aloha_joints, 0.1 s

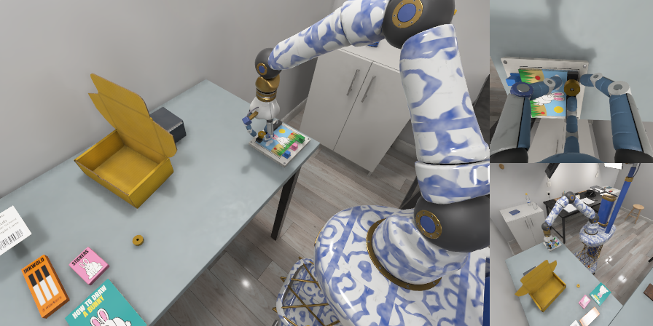R joints 43 44 30 93 -27 51 33, 532 -184 52, 0 1 -100, 82 -57 -1, 37, tips 0 -26 147, 25 10 146, -22 14 147. Torso joints 555. Base. Camera 256 359 651, 33 -53 -78, -84 -55 2
[0.742, 0.775, 0.531, 1.615, -0.468, 0.886, 0.572, 0.26, 0.000, -0.026, 0.147, 0.025, 0.010, 0.146, -0.022, 0.014, 0.147, 0.555, 0.000, 0.000, 0.000]

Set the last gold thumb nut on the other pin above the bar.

[0.745, 0.763, 0.536, 1.613, -0.461, 0.899, 0.568, 0.28, 0.000, -0.028, 0.147, 0.024, 0.013, 0.147, -0.025, 0.015, 0.147, 0.555, 0.000, 0.000, 0.000]
